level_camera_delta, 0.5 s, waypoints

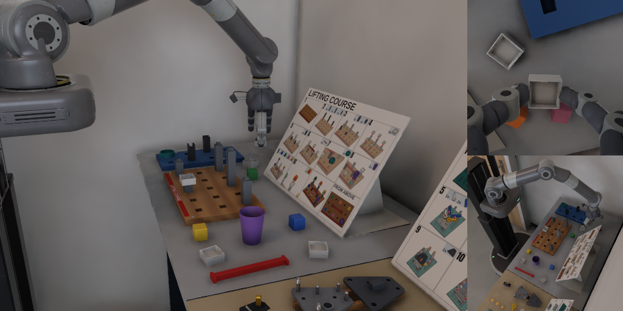R 88 400 1365, 1 100 5, 1 -5 100, 31, tips 0 -29 175, 30 107 171, 0 25 177, -30 99 174. Base. Camera 1282, 0 32 95, 100 1 0

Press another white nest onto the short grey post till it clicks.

R413443437499486501485t500524491i500495503m500463483r500496502 B500500500
